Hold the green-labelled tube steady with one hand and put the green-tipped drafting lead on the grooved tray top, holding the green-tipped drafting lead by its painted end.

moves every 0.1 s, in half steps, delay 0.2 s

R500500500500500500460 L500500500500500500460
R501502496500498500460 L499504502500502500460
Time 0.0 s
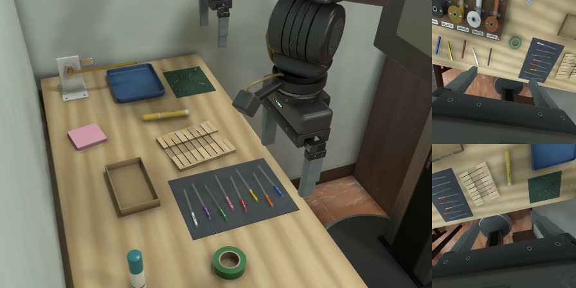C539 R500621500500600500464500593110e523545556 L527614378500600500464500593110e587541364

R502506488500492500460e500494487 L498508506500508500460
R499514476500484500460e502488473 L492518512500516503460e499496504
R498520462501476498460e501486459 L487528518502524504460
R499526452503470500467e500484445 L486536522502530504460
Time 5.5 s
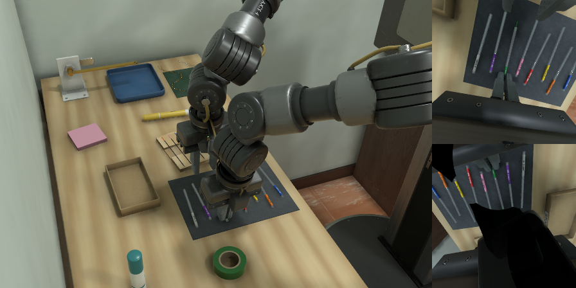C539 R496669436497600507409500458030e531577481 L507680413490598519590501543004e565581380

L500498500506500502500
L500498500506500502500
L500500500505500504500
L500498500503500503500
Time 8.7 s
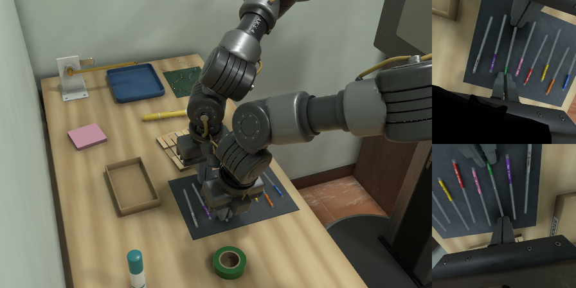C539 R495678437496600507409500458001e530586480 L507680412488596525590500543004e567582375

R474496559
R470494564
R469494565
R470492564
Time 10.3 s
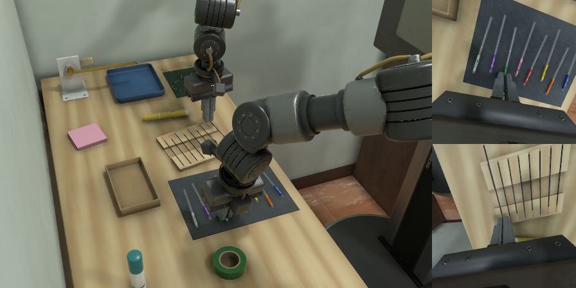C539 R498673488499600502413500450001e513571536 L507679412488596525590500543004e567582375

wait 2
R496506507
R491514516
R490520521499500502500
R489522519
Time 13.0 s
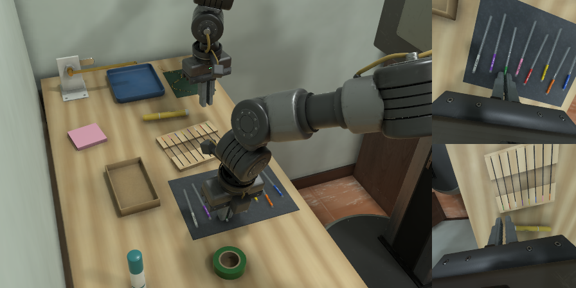C539 R496662492498600501414499450007e514564543 L507680413489597523590500543004e567581376

R500494500
L500500500498500499500
L500500500498500499510
L500500500500500500508
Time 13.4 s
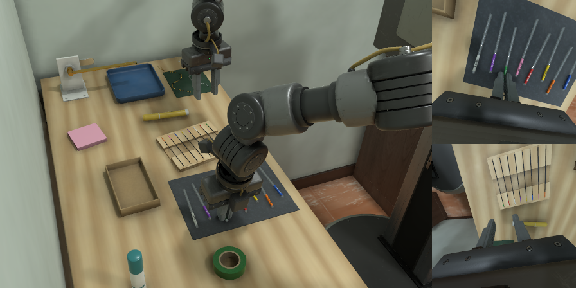C539 R496657492499600501414500450040e515561543 L507680413491598519590500543004e565581379

L502500501500500500500
hold
L501498498
L501490496
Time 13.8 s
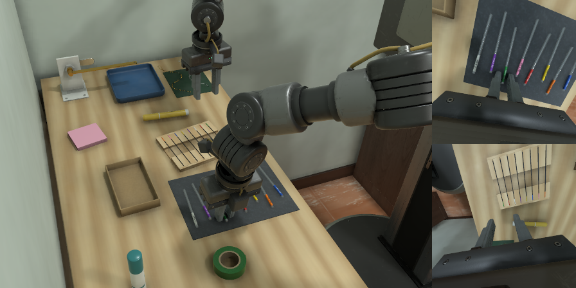C539 R496657492499600501414500450040e515561543 L507680413491598519590500543012e565581380

L502476494
L504454493
L506436490500500500528
L508426488
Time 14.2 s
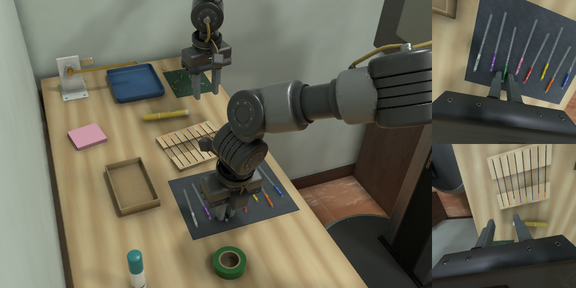C539 R496657492499600501414500450040e515561543 L507678412491598519590500543012e566579379

L509428486
L506446490
L502464494
L500484497
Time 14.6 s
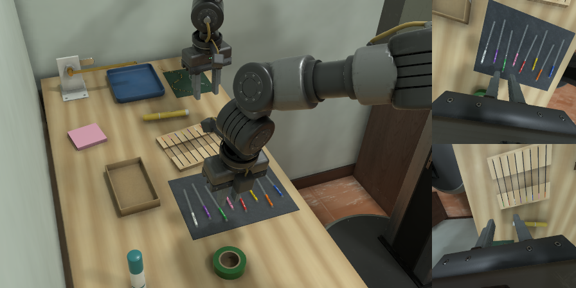C539 R496657492499600501414500450040e515561543 L509664410491598518590500543027e569570375

hold
L501500498
hold
hold
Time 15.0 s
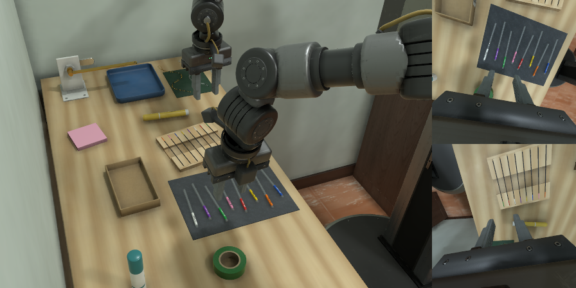C539 R496657492499600501414500450040e515561543 L509659409491598519590500543040e570567374

hold
hold
hold
hold
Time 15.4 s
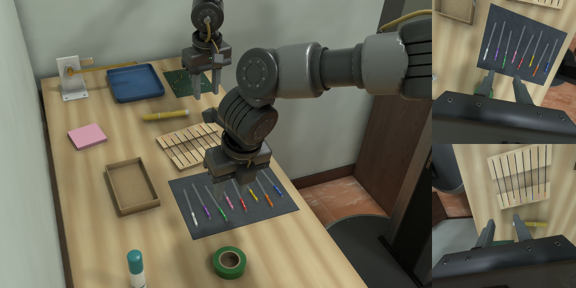C539 R496657492499600501414500450040e515561543 L509659409491598519590500543040e570567374

hold
hold
hold
hold
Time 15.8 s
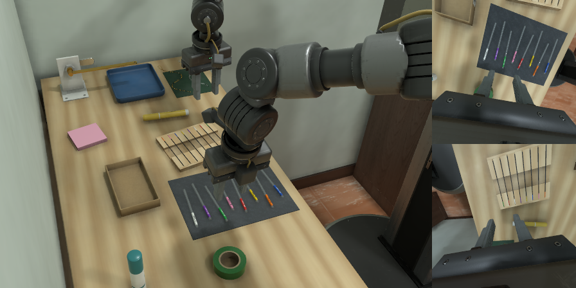C539 R496657492499600501414500450040e515561543 L509659409491598519590500543040e570567374

hold
hold
hold
hold
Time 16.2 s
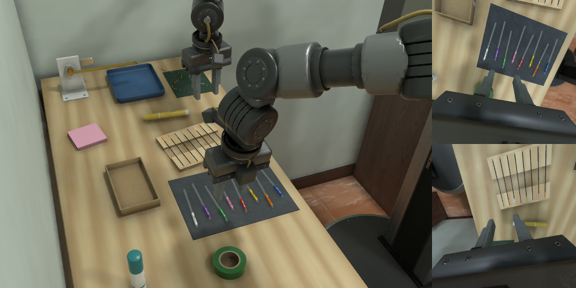C539 R496657492499600501414500450040e515561543 L509659409491598519590500543040e570567374

done
